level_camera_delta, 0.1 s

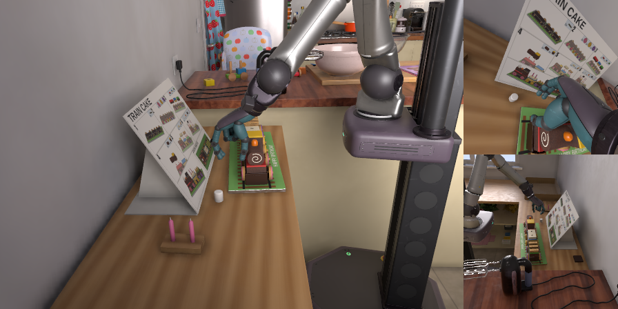R -17 375 852, 1 100 0, -92 1 39, 44, tips 15 17 124, 24 76 126, 6 76 125, -10 40 66, -21 40 60. Base. Camera 494, -2 40 92, 100 4 0

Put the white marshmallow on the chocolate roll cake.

R472544474500516501501t500500500i500500500m500500500r500500500l500500500 B500500500
